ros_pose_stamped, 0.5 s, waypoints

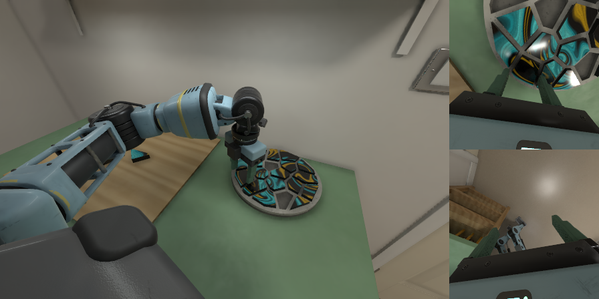R 307 -459 142, 0 0 -100, -50 -87 0, 110. L 518 251 51, 0 0 -100, -23 -97 0, 60. Base. Head 40 38. Camera 206 56 420, 60 51 -61, 64 -77 0
right_pose: {position: {x: 0.3066, y: -0.4588, z: 0.1420}, orientation: {x: -0.967, y: 0.257, z: 0.002, w: 0.002}}
right_gripper: {position: 0.1100}
left_pose: {position: {x: 0.5184, y: 0.2514, z: 0.0507}, orientation: {x: -0.993, y: 0.115, z: -0.001, w: 0.000}}
left_gripper: {position: 0.0597}
base: {forward: 0.0000, left: 0.0000, turn_left: 0.000}
head: {pan: 0.700, tilt: 0.662}

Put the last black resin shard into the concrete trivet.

right_pose: {position: {x: 0.3066, y: -0.4589, z: 0.1420}, orientation: {x: -0.967, y: 0.257, z: 0.002, w: 0.002}}
left_pose: {position: {x: 0.4922, y: 0.3012, z: 0.0809}, orientation: {x: -0.995, y: 0.101, z: -0.002, w: 0.000}}
left_gripper: {position: 0.0667}
